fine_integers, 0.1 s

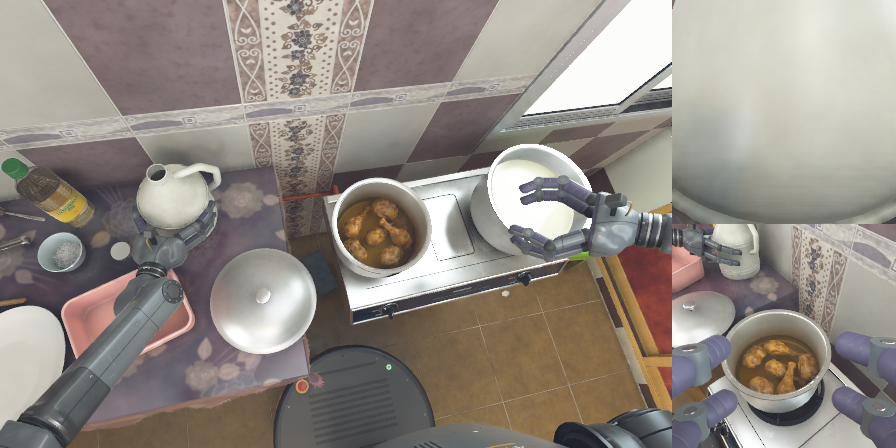R 459 -296 1139, 46 70 -54, 83 -55 0, 72, tips 22 -46 176, 22 45 176, -22 45 176, -22 -45 176. L 690 412 870, 91 -24 -34, -26 -97 0, 151, tips 22 86 175, 22 -85 176, -22 -82 177, -22 83 176. Camera 283 193 1820, 30 -16 -94, -20 -97 11
45947,-29569,113902,-21333,-11522,-11625,7164,2169,-4576,17620,2211,4508,17570,-2211,4526,17625,-2211,-4518,17567,69025,41188,86951,24396,-3162,17065,15130,2201,8645,17516,2211,-8467,17642,-2211,-8168,17699,-2211,8336,17614

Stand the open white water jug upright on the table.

45959,-29556,113902,-21336,-11523,-11623,7216,2170,-4599,17623,2211,4542,17574,-2211,4561,17628,-2211,-4562,17556,69028,40974,88434,24443,-3274,17149,13663,2201,7814,17753,2211,-6753,18094,-2211,-5975,18135,-2211,5878,18121
